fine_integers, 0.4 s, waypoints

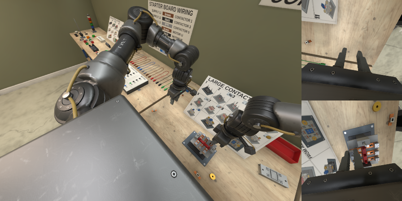R 462 -26 110, -1 -1 -100, -100 1 1, 12. L 462 271 153, 0 0 -100, -100 0 0, 30. Base. Head 51 51. Camera 99 58 652, 39 48 -78, 78 -63 0
46180,-2579,10983,22071,-22253,4,1205,46193,27130,15296,22159,-22246,-14,3005,0,0,0,8900,8975

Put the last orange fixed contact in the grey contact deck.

46113,-2479,10805,22103,-22327,10,907,46121,27178,15296,22162,-22245,-4,3005,1,0,1,8894,8976
